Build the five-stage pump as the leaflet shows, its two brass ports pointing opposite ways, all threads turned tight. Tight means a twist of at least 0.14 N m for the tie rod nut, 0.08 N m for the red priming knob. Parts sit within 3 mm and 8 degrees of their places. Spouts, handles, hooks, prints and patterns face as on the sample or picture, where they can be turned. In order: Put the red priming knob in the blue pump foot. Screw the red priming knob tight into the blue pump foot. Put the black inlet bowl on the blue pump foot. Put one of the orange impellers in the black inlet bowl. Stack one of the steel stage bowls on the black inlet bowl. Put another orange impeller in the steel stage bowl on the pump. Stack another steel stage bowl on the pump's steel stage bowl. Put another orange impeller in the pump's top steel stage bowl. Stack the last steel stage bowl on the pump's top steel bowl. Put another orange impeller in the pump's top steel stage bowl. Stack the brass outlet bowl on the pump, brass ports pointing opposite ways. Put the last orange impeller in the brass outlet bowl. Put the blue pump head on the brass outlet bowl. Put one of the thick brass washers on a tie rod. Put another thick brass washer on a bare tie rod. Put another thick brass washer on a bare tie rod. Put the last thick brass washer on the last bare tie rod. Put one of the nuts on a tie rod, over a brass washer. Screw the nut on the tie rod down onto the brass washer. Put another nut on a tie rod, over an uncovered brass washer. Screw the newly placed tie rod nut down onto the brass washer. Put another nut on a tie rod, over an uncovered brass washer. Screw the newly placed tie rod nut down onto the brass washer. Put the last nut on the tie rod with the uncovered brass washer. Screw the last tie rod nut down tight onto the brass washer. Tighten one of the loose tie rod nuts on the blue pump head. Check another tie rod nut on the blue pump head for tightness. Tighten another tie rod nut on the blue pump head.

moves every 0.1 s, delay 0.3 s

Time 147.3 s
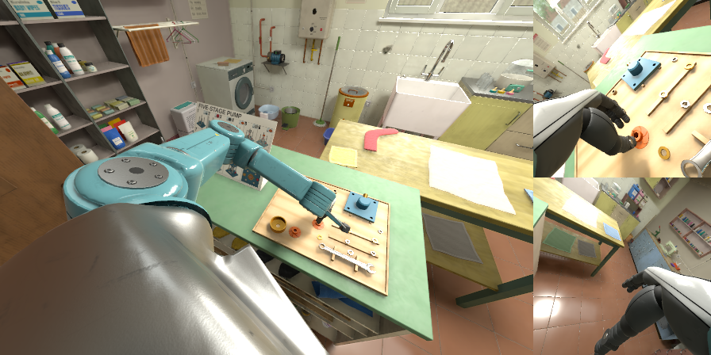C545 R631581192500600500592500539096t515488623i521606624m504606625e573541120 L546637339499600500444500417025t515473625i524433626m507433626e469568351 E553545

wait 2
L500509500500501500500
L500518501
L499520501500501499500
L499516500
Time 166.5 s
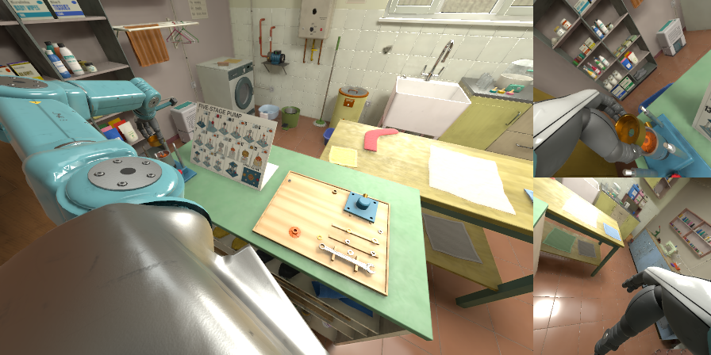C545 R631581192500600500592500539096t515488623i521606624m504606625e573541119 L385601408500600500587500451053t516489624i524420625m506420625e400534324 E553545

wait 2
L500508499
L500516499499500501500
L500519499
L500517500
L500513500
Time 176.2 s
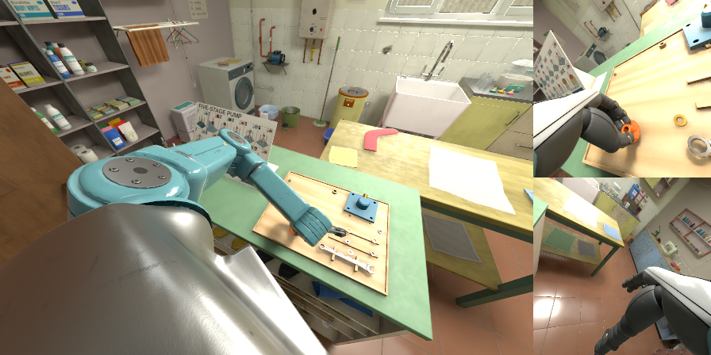C545 R631582193500600500592500539096t515488623i521606624m504606625e573541120 L523641332500600500515500401013t515466624i524438625m506438624e472572349 E553545

L453488527500491501500
L452489527500491501500
L452489526500491500500
L452488526500491500500
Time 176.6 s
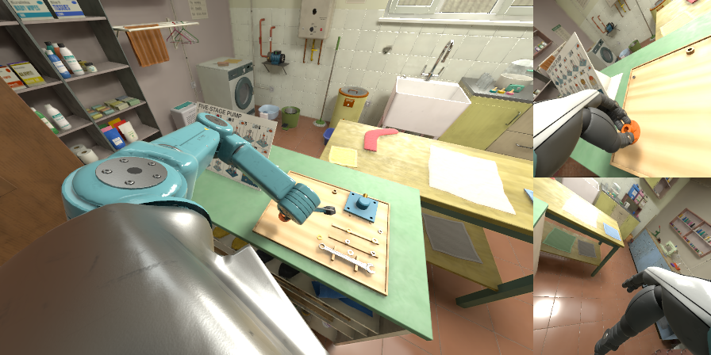C545 R631582192500600500592500539096t515488623i521606624m504606625e573541120 L511628338501600500523500403013t515466624i524438625m506438624e459563353 E553545

L452488526500491501500
L452489526500491501500
L452489527500491500500
L452489527501491500500
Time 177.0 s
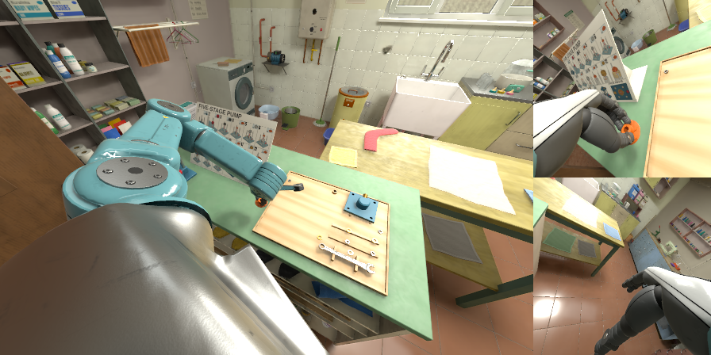C545 R631582192500600500592500539096t515488623i521606624m504606625e573541120 L490623350500600500536499407013t515466624i524438625m506438624e435553350 E553545

L452488526501491500500e462480469
L452488526500491501500
L452488526500491500500
L452488527500491500500
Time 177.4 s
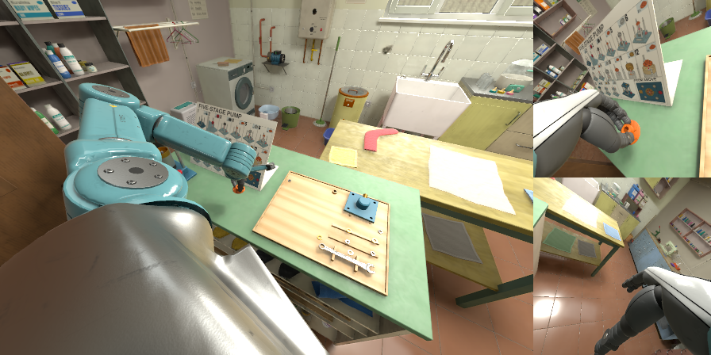C545 R631582193500600500592500539096t515488623i521606624m504606625e573541120 L470618361500600500548500412013t515466624i524438625m506438624e415542340 E553545

L453489527500491500500
L453489526501491501500
L452488526501491501500
L452488526500491500500e491495484
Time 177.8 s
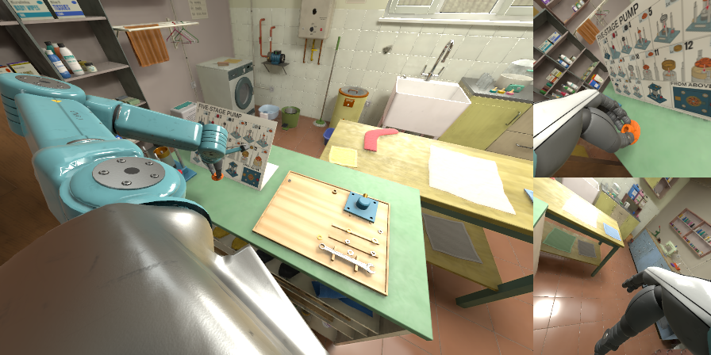C545 R631581192500600500592500539096t515488623i521606624m504606625e573541120 L450613372500600499559499419013t515466624i524438625m506438624e402535327 E553545

L452489526500491500500e493499488
L453489527501491500500e496500493
L452488527501491500500e498501497
L452488526500491501500
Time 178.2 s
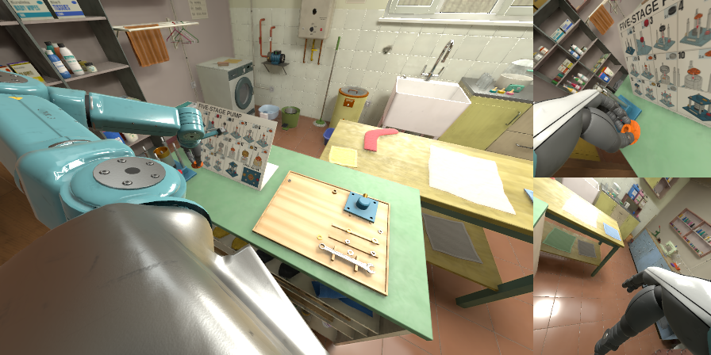C545 R631581192500600500592500539096t515488623i521606624m504606625e573541120 L429608383500600499569500428013t515466624i524438625m506438624e397531319 E553545

L453488526500491501500
L454489526501491500500
L454489525501491500500
L458491523501492501500
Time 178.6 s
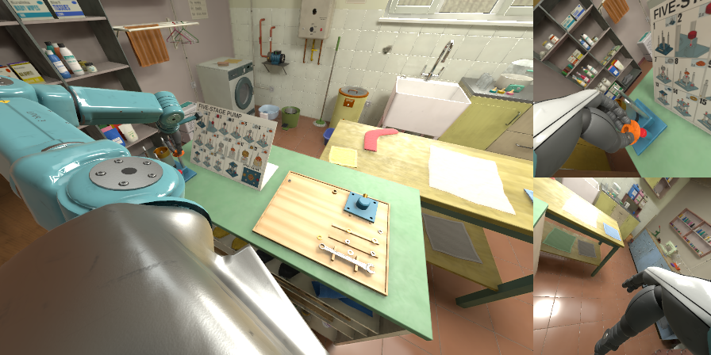C545 R631582193500600500592500539096t515488623i521606624m504606625e573541120 L409603394500600499578500438013t515466624i524438625m506438624e396531317 E553545

L470500517500495501500
L484509510500497501500
L493509504
hold
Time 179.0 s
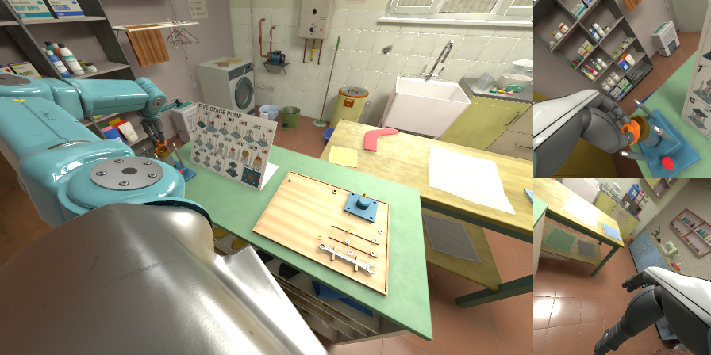C545 R631582193500600500592500539096t515488623i521606624m504606625e573541120 L390599405500600500586500448013t515466624i524438625m506438624e399533322 E553545

hold
hold
hold
hold
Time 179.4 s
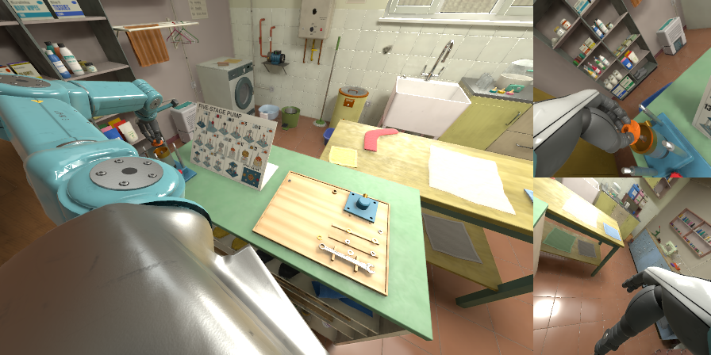C545 R631582192500600500592500539096t515488623i521606624m504606625e573541120 L385602407500600499587500451013t515466624i524438625m506438624e401534324 E553545

hold
L500508500500501499500
L500517500500502499500
L500521500500502499500
L500520500
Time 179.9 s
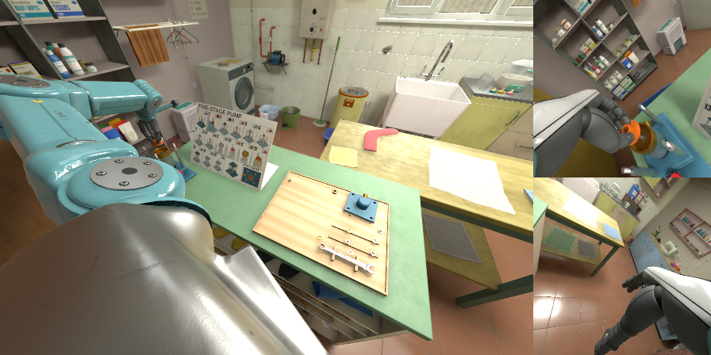C545 R631582193500600500592500539096t515488623i521606624m504606625e573541120 L385602407500600500587500450013t515466624i524438625m506438624e400534324 E553545

L500515500
L500510500
L500507500
L500506500
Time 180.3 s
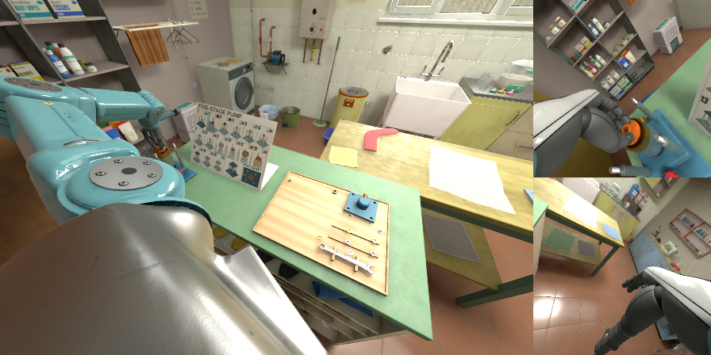C545 R631582193500600500592500539096t515488623i521606624m504606625e573541120 L385610407501600499586499449013t515466624i524438625m506438624e401536326 E553545

hold
L500501500
hold
hold
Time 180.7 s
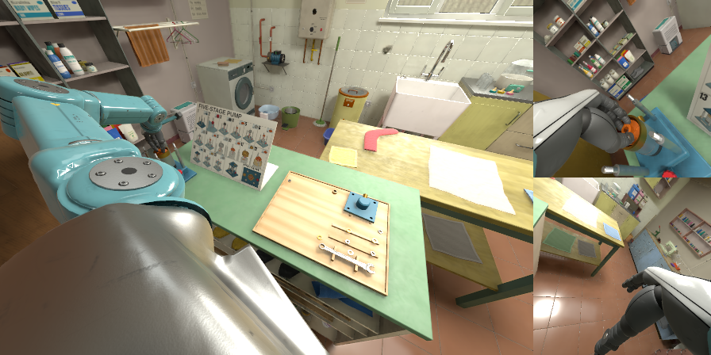C545 R631582193500600500592500539096t515488623i521606624m504606625e573541120 L385613407501600500586499449013t515466624i524438625m506438624e402536327 E553545

Lt500494498i499503499m500503499
Lt500501500i500501500m500501500
Li500499500m500499500
Lt500501500i500498500m500498500
Lt500501500
hold
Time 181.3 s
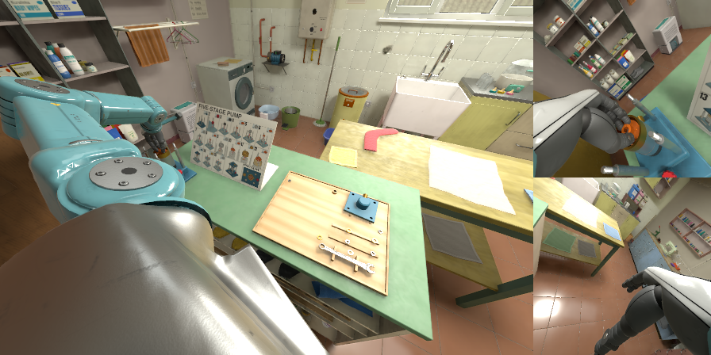C545 R631582192500600500592500539096t515488623i521606624m504606625e573541120 L385613407501600500586499449015t515468624i524438625m506438625e402537327 E553545

hold
hold
Lt500501500i500501500
Li500499500m500499500
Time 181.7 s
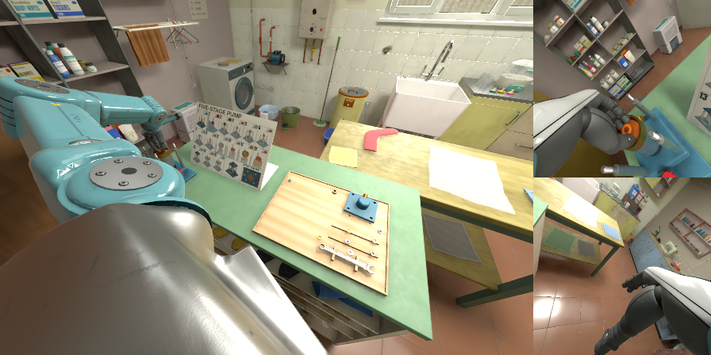C545 R631582193500600500592500539096t515488623i521606624m504606625e573541120 L385613407501600500586499449018t515469624i524436625m506436625e402537327 E553545

L500499500i500499500
Lt500501500i500499500
L500499500t500501500
Lt500502500m500499500
Lt500502500i500499500
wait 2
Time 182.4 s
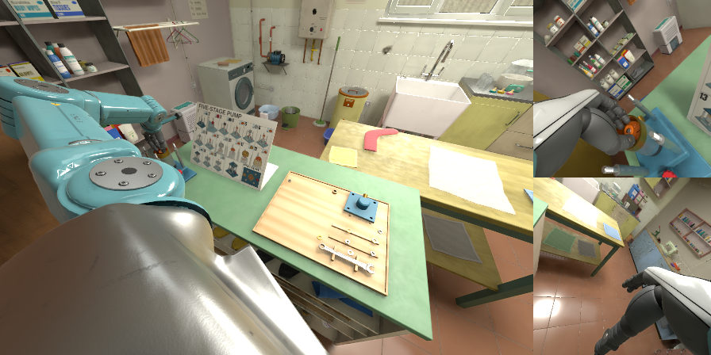C545 R631582193500600500592500539096t515488623i521606624m504606625e573541120 L385613407501600500586499449020t515470624i524435625m506435625e402536327 E553545

Lt500502501
L500493500t501509501i500494501m500494501
L500482500t501517501i500488501m500488501
L505471499500503500500t501516500i500486500m500486500
L514464497500506500500t500509500e491492485
L526470493500510500500e490494484
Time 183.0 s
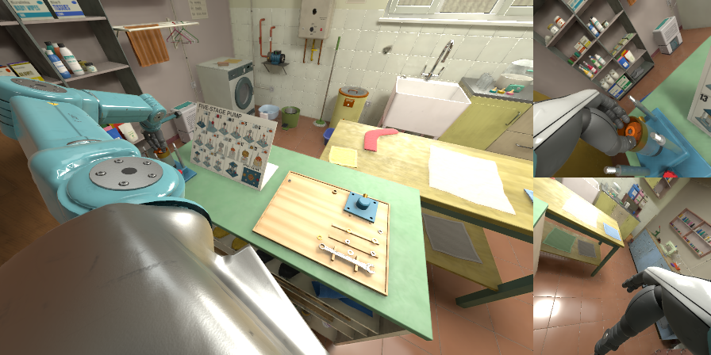C545 R631582192500600500592500539096t515488623i521606624m504606625e573541119 L385611407501600500586499449029t515475625i524432625m506431625e402536326 E553545

L540487490500514500500m500499500e492494486
L548501489500518500500
L550507489500519499500
L550507488500519499500
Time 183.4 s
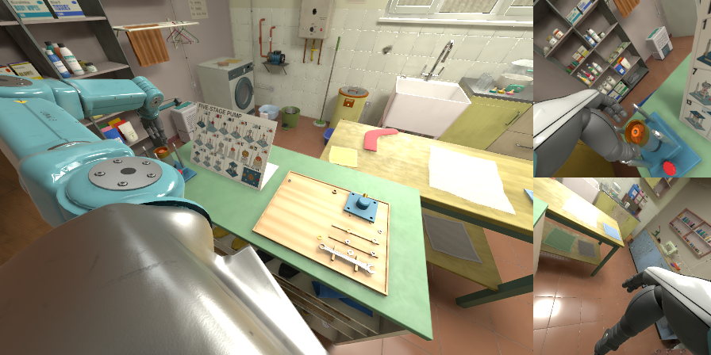C545 R631582193500600500592500539096t515488623i521606624m504606625e573541120 L393598406501600500580500440053t515487625i524420625m506420625e398533321 E553545

L550507488499519500500
L550506488499519500500
L550507489500519499500
L550507488500518499500
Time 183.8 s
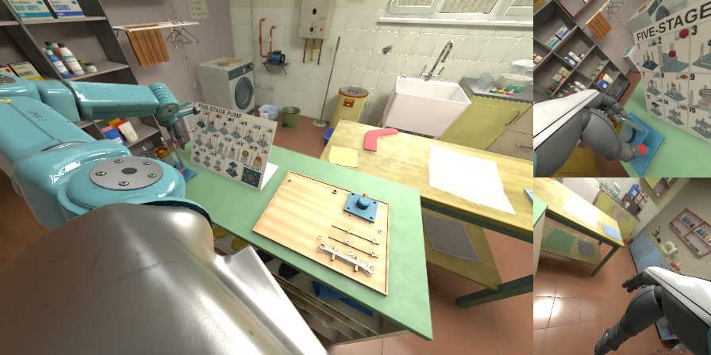C545 R631582193500600500592500539096t515488623i521606624m504606625e573541120 L414601401500600500560500420052t515487625i524419625m506420625e397531318 E553545

L550507488499518500500e505506510
L550506489500519500500e506507511
L549506489500519499500e507507512
L549507488500519499500
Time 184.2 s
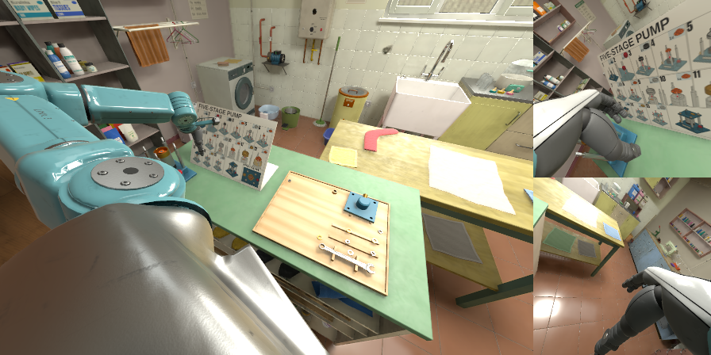C545 R631582193500600500592500539096t515488623i521606624m504606625e573541120 L436603396500600500536499407052t515487625i524419625m506420625e398531320 E553545

L550507488500519500500
L550507488500518500500
L550506488499518499500
L550506488499519500500
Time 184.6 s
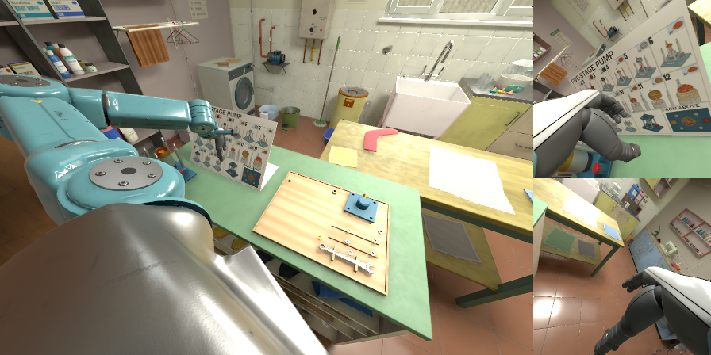C545 R631582193500600500592500539096t515488623i521606624m504606625e573541120 L457606391500600500509500400052t515487625i524419625m506420625e401534325 E553545

L550506488500519500500
L550507489500519499500
L550507489500519499500
L549506488500519500500
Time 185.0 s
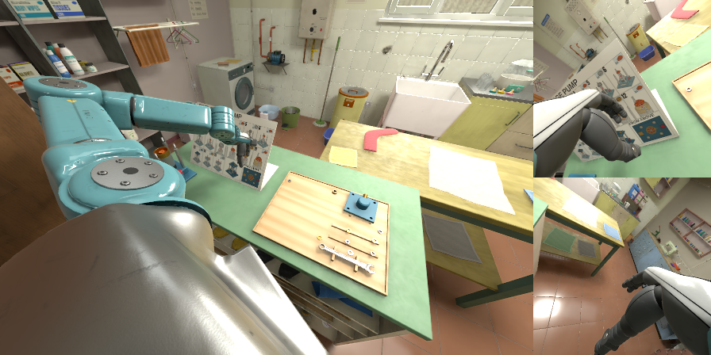C545 R631582193500600500592500539096t515488623i521606624m504606625e573541120 L478609386500600499482499402052t515487625i524419625m506420625e408538333 E553545

L549506488500519500500
L549507488500518499500
L550506488500518499500
L550506488500519500500
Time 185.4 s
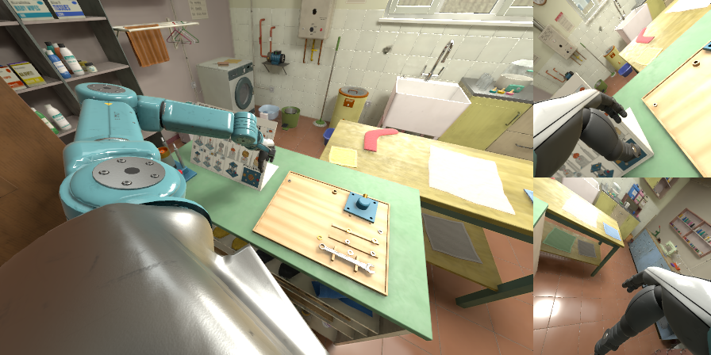C545 R631582193500600500592500539096t515488623i521606624m504606625e573541120 L499612381500600499455499411052t515487625i524419625m506420625e418543342 E553545

L550506488500519500500
L550506489500519499500
L550506488500519499500e538509511
L549506488501518500500
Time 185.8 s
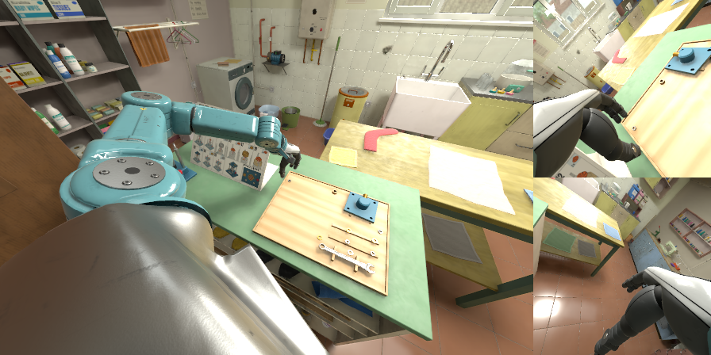C545 R631582193500600500592500539096t515488623i521606624m504606625e573541120 L520615375499600499432499426052t515487625i524419625m506420625e431549349 E553545

L549506489501518500500
L550507488500519499500
L550506488500519499500
L549506488500519499500
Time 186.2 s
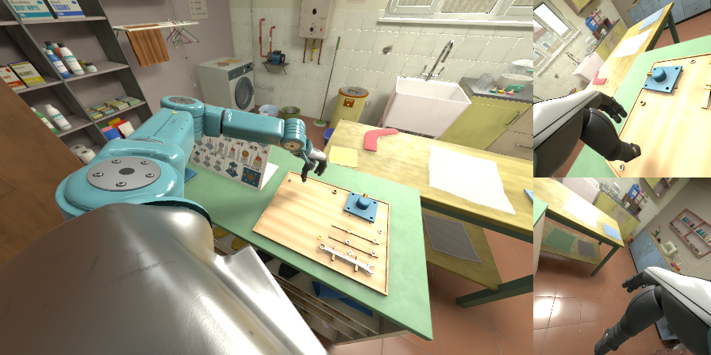C545 R631582192500600500592500539096t515488623i521606624m504606625e573541120 L541617370499600500415499447052t515487625i524419625m506420625e447553354 E553545

L549506488500518500500
L550506489500518500500
L550506488501519499500
L549508489501519499500
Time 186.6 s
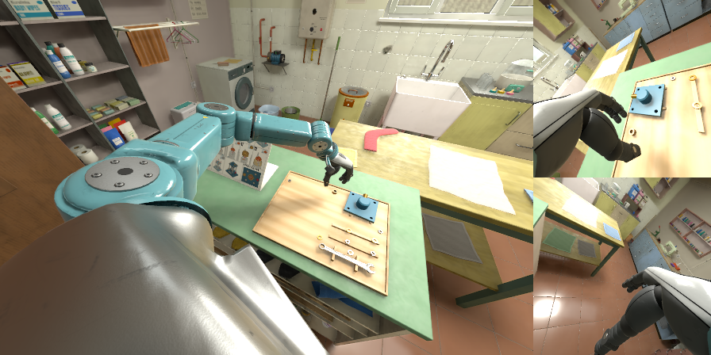C545 R631582192500600500592500539096t515488623i521606624m504606625e573541120 L562620365500600499404499473052t515487625i524419625m506420625e466557355 E553545

L547511490501518500500
L537515492501514500500
L521520495501508499500
L507517499500503499500
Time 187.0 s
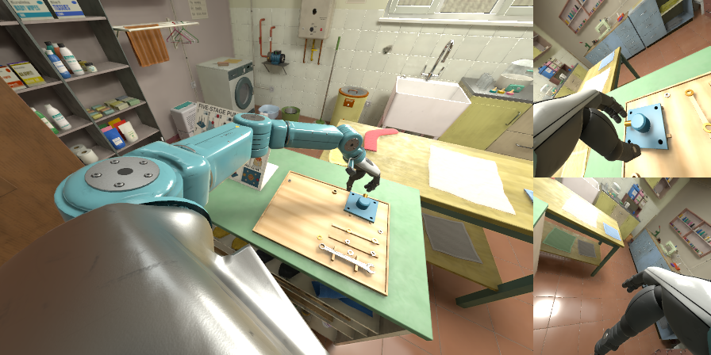C545 R631582192500600499592500539096t515488623i521606624m504606625e573541120 L584623360499600499400499500052t515487625i524419625m506420625e488561349 E553545

L502509501500501500500
hold
hold
hold
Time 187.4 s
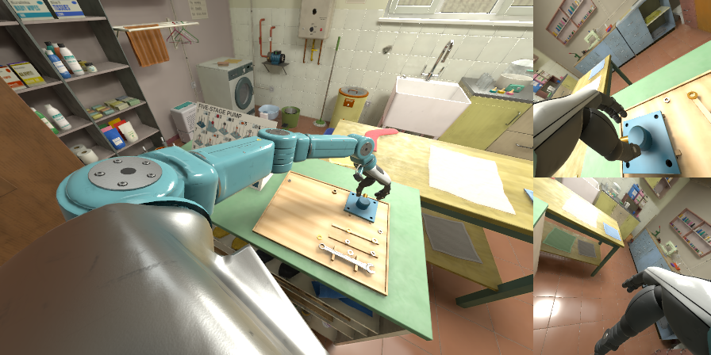C545 R631582193500600500592500539096t515488623i521606624m504606625e573541120 L592629358500600499401500511052t515487625i524419625m506420625e503566340 E553545

hold
hold
hold
hold
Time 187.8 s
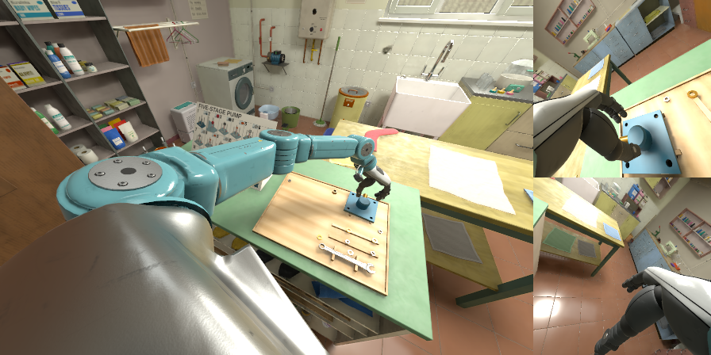C545 R631582193500600500592500539096t515488623i521606624m504606625e573541120 L592630358499600499401500511052t515487625i524419625m506420625e504566339 E553545

L499507500
L499515501
L499520500501500499500
L499521500
L499518500
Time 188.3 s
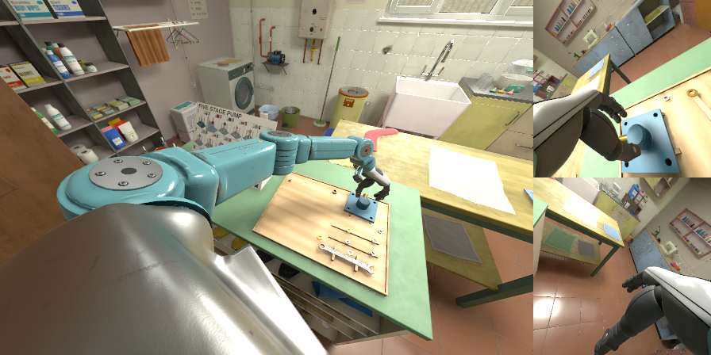C545 R631582192500600500592500539096t515488623i521606624m504606625e573541120 L592632359499600500401500511052t515487625i524419625m506420625e504566339 E553545

L500513500
L500507501
hold
hold
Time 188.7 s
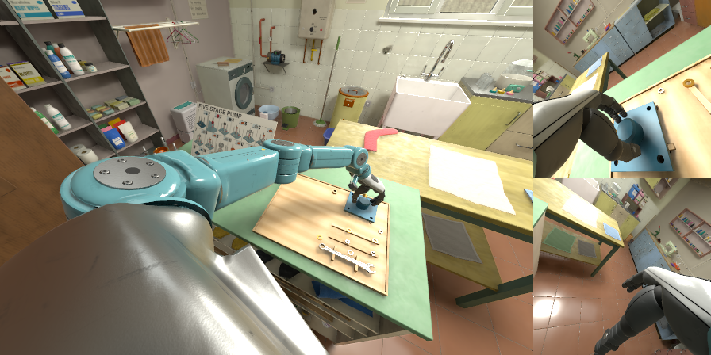C545 R631582192500600500592500539096t515488623i521606624m504606625e573541120 L591639359500600500401500511052t515487625i524419625m506420625e505571336 E553545

L500500500
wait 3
Lt500494499i500506500m500505500
Li500507500m500507500
Lt500490499i499505500m500504499
Lt500499500i500501500m500501500
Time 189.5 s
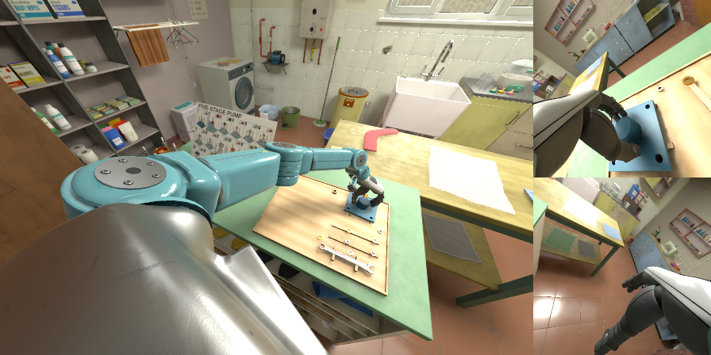C545 R631582192500600500592500539096t515488623i521606624m504606625e573541120 L592641359500600500401500511052t515487625i524419625m506420625e506571334 E553545

Li500504500m500504500
Lt500503500i500499500
Lm500501500
Lt501485498i499506499m500505498
Lt502470493i499514498m500511496
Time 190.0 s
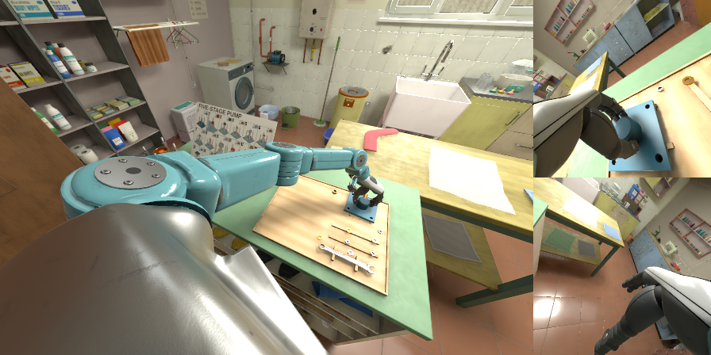C545 R631582192500600500592500539096t515488623i521606624m504606625e573541120 L592641359500600500401500511041t515481624i524425625m506425625e506571335 E553545

Lt503461487i498519496m499517494
hold
Lt503463486i498520494m499519493
Lm500519493
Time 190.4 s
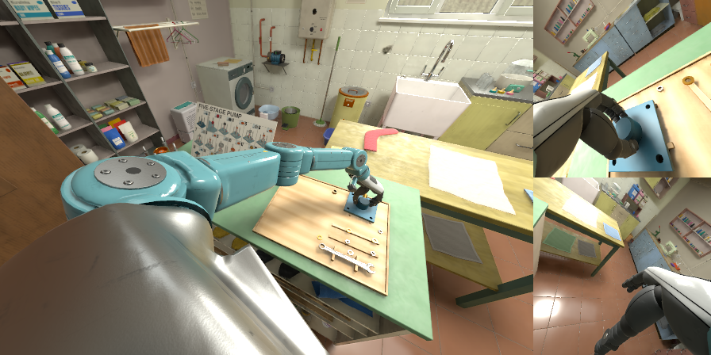C545 R631582192500600500592500539096t515488623i521606624m504606625e573541120 L591641359500600500401500511037t516479624i524427625m506427625e506571335 E553545

Lt503465488i498520495
Lt503469490i498518496m500516495
L500495500t502474493i498514497m500512497
L500487500t502479495i498511498m500510498
